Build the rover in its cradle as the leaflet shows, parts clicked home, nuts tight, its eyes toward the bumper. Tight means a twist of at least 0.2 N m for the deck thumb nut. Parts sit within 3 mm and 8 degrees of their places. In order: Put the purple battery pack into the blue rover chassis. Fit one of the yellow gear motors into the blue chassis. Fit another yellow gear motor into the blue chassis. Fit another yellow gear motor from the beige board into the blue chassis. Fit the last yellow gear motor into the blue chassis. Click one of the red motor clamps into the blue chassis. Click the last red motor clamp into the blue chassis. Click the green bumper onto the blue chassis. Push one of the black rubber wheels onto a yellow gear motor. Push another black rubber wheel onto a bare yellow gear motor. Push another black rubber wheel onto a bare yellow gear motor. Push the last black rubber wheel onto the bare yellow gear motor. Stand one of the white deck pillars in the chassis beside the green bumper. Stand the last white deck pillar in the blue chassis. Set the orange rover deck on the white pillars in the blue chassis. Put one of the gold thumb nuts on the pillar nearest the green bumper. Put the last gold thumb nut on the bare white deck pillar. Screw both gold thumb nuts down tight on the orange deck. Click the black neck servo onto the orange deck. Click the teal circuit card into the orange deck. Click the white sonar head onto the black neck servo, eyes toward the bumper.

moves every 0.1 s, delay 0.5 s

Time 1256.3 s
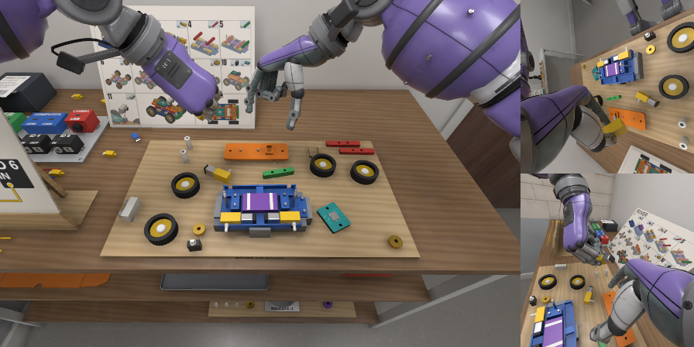C550 R508571341484594470418504557052t515501624i515592625m507544575r490541566e588543291 L477570346509576564422466552005t515468624i516440626m507455563r490457556e404515280 E500550

R504505499506498497500 L498521508487486496500
L497521509487486496500
L496520509487486497500
L496520509487486497500
L495520509488486496500e511512509
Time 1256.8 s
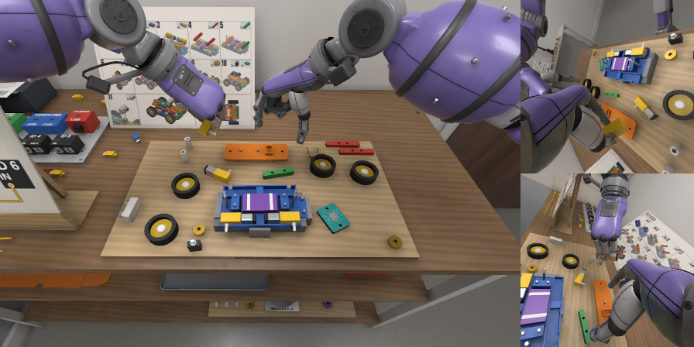C550 R513579341497600495414500552052t515501624i515592625m507544575r490541566e593545288 L476580349501588548410480538005t515468624i516440626m507455563r490457556e408519284 E500550

Re500497501 L495521510488486496500
L494521510487486497500
R500499501 L494520509488487497500
L496522507491489497500
L497520505494493498500
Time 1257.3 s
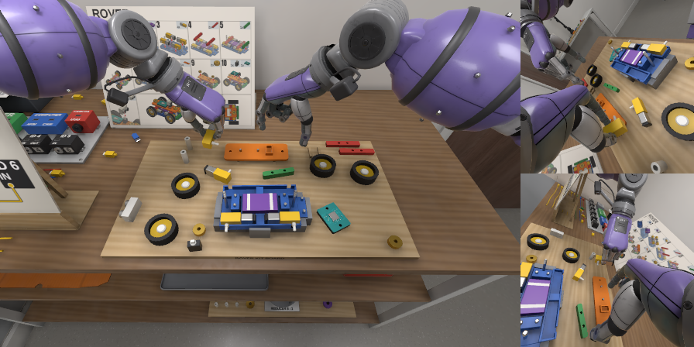C550 R514580341500600500414500550052t515501624i515592625m507544575r490541566e595545287 L474593353498597523401494515005t515468624i516440626m507455563r490457556e415527290 E500550

L499513502
L500504501499499500500
L500500500
hold
L500498500
